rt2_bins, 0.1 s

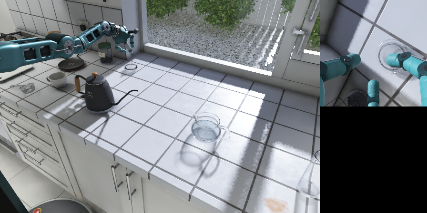R 578 587 129, 37 33 -87, -64 -58 -50, 43, tips 0 -30 152, 26 15 152, -26 15 152. Camera 472 -651 641, 18 78 -60, 97 -23 0

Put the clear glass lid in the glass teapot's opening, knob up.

0 128 128 120 128 128 128 179 128 128 128 128 128 128 128 128 128
